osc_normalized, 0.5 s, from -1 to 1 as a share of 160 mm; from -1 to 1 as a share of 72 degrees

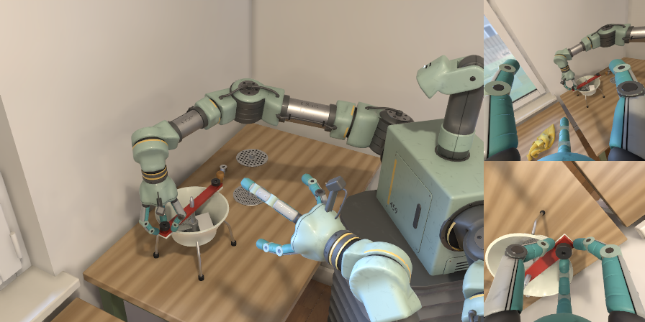R 622 -232 180, -4 1 -100, 87 -49 -4, 34, tips 0 -26 147, 22 12 146, -22 12 146. L 430 101 477, 43 -90 -7, -88 -44 17, 142, tips 0 82 147, 71 -41 147, -71 -41 147. Base. Camera 627 788 1050, -16 -81 -56, -98 21 -1

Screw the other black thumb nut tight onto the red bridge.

[-0.007, 0.005, 0.018, -0.012, -0.028, -0.023, 0.67, 0.000, 0.046, -0.006, -0.028, -0.014, 0.002, 0.025, -0.013, 0.006, 0.000, 0.000, 0.000, 0.000, 0.000, 0.000, -1.00, 0.000, 0.000, 0.000, 0.000, 0.000, 0.000, 0.000, 0.000, 0.000, 0.000, 0.000, 0.000]
